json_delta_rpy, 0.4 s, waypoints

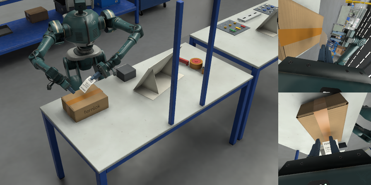R 568 -285 204, -8 50 -86, -99 -16 0, 30. L 526 -120 219, 16 -92 -37, 7 -36 93, 0. Base. Camera 2280 -670 1468, -71 37 -60, 46 89 -1

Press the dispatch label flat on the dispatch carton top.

{"right": {"position": {"x": -1.2, "y": 0.4, "z": 1.0}, "rotation": {"roll": -0.2, "pitch": -0.5, "yaw": -0.2}}, "left": {"position": {"x": -1.2, "y": 0.3, "z": 0.9}, "rotation": {"roll": 0.0, "pitch": -0.1, "yaw": 0.0}}, "base": {"forward": 32.6, "left": -9.3, "turn_left": -1.3}}
